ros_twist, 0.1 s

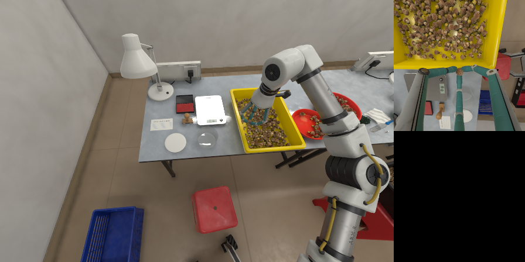R 739 -421 148, 4 -5 -100, -61 79 -6, 13, tips 0 -13 199, 11 6 199, -11 6 199. Base. Camera 520 -37 694, 44 -22 -87, -45 -89 0

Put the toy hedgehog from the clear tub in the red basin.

twist: {linear: {x: -0.070, y: -0.211, z: 0.002}, angular: {x: -0.11, y: -0.11, z: 0.01}}
gripper: {position: 0.000}
thumb: {thumb_x: 0.000, thumb_y: 0.000, thumb_z: 0.000}
index: {index_x: 0.000, index_y: 0.000, index_z: 0.000}
middle: {middle_x: 0.000, middle_y: 0.000, middle_z: 0.000}
cmd_vel: {linear: {x: 0.000, y: 0.000}, angular: {z: 0.00}}
